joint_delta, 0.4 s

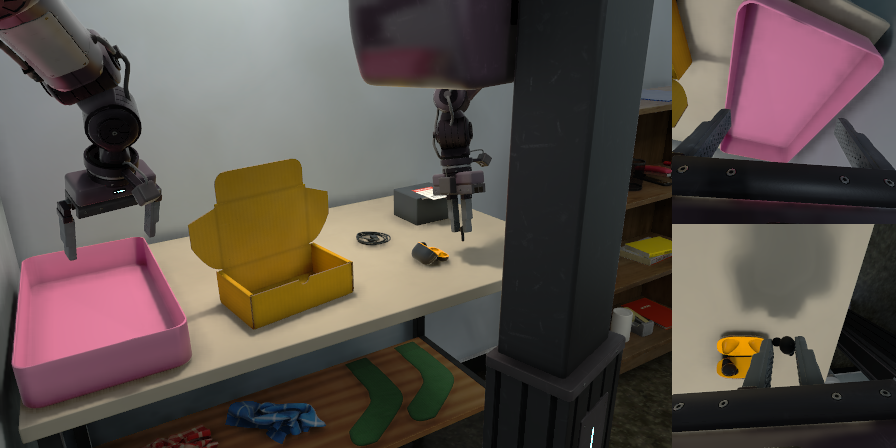R joints 63 72 -111 101 -52 -4 31, 273 -347 81, -22 14 -97, -97 8 23, 22. L joints -3 84 -23 121 -46 -28 109, 425 350 222, 42 0 -91, 0 100 0, 110. Torso joints 931. Base. Camera -373 616 500, 70 -63 -33, -68 -73 -5

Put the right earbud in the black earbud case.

R409544580446586675910497 L500499500500500500500500 B500500500
